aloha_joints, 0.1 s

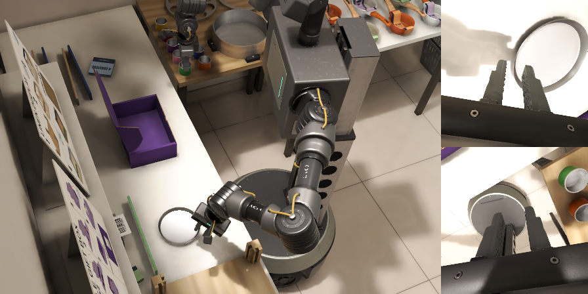R joints 119 33 -115 133 -68 13 7, 405 -225 188, -1 -1 -100, -1 -100 1, 28. L joints 101 72 -123 126 -52 -15 12, 415 392 51, 25 -17 -95, 78 -54 31, 22. Torso joints 713. Base. Camera 580 1294 1675, -13 -60 -79, -99 14 6
[1.765, 1.265, -2.153, 2.201, -0.903, -0.256, 0.214, 0.20, 2.083, 0.579, -2.001, 2.316, -1.195, 0.230, 0.120, 0.25, 0.713, 0.000, 0.000, 0.000]

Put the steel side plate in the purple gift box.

[1.695, 1.230, -2.160, 2.163, -0.837, -0.296, 0.188, 0.20, 2.084, 0.579, -2.000, 2.319, -1.195, 0.229, 0.123, 0.25, 0.713, 0.000, 0.000, 0.000]
